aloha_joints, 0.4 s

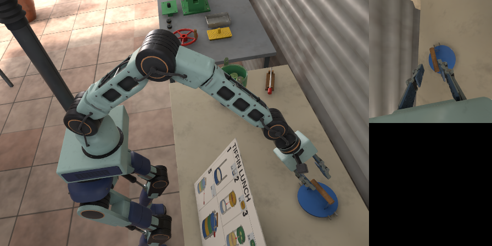R joints 15 46 -2 88 -19 12 77, 718 -224 126, 53 -24 -81, -83 -32 -45, 45. Torso joints 367. Base. Camera 354 -596 945, -3 64 -77, 99 -10 -12
[0.263, 0.799, -0.028, 1.529, -0.336, 0.203, 1.341, 0.32, 0.367, 0.000, 0.000, 0.000]

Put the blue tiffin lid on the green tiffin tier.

[0.260, 0.810, -0.034, 1.518, -0.334, 0.199, 1.348, 0.32, 0.367, 0.000, 0.000, 0.000]
